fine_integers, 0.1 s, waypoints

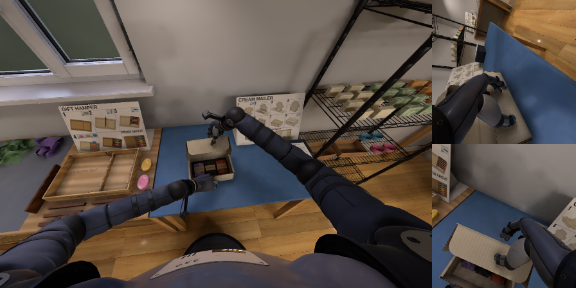R 576 -25 211, -20 33 -92, 98 8 -19, 38, tips 16 19 124, 23 73 125, 6 72 125, -10 40 66, -21 39 60. L 422 19 44, 53 0 -85, 0 100 0, 63, tips 15 -8 124, 24 -85 125, 6 -86 125, -10 -40 66, -21 -39 59. Base. Head -5 52. Camera 124 -7 754, 61 -5 -79, -9 -100 0
57625,-2477,21117,-18992,-19967,-1405,3817,1570,1950,12408,2328,7286,12527,647,7247,12505,-998,3995,6602,-2098,3923,5957,42245,1852,4375,31,25832,27,6255,1493,-797,12447,2373,-8529,12533,624,-8574,12514,-969,-4036,6624,-2127,-3896,5944,0,0,0,-879,9089

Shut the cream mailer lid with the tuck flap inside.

56378,-2638,20517,-19235,-20646,-2620,3634,1364,2262,12408,2319,7304,12608,651,7251,12501,-1003,3998,6485,-2071,3925,5974,42329,1857,4335,30,25840,25,6190,1507,-927,12461,2370,-8528,12533,625,-8675,12553,-976,-4047,6596,-2103,-3894,5983,1,-2,8,-771,9051
